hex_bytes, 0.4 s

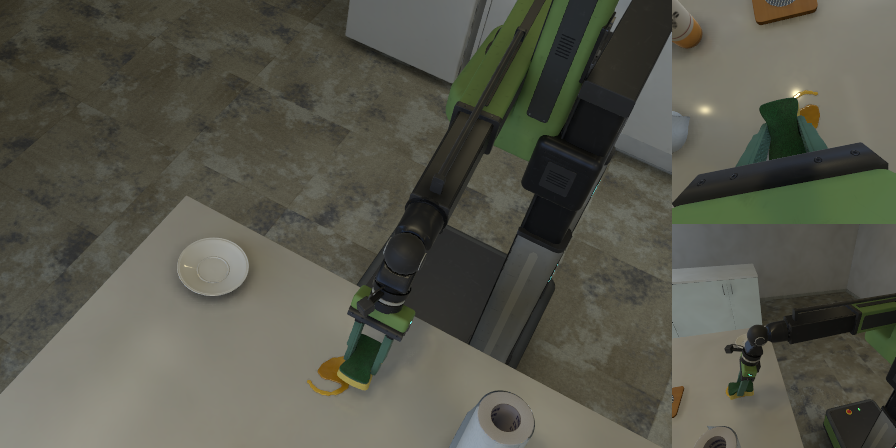R 184 1414 776, -19 93 -32, -88 -1 48, 46. Camera 2515, 7 79 61, 100 -9 0

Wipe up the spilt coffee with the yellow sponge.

800801805806808804994
